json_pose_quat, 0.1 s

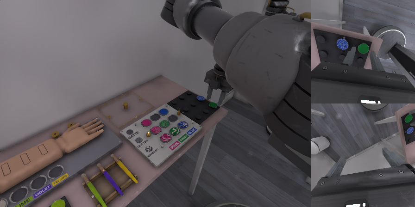R 506 -279 229, 0 0 -100, 0 100 0, 110. L 453 -20 47, 0 0 -100, -96 -29 0, 43. Base. Camera 20 497 521, 69 -37 -63, -45 -89 2
{"right": {"position": [0.506, -0.279, 0.229], "rotation": [0.001, 0.000, -1.000, 0.000], "gripper": 0.110}, "left": {"position": [0.453, -0.020, 0.047], "rotation": [0.001, -0.804, 0.595, 0.002], "gripper": 0.043}, "base": [0.000, 0.000, 0.000]}

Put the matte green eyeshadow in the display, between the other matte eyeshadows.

{"left": {"position": [0.453, -0.020, 0.041], "rotation": [0.001, -0.804, 0.595, 0.001]}}
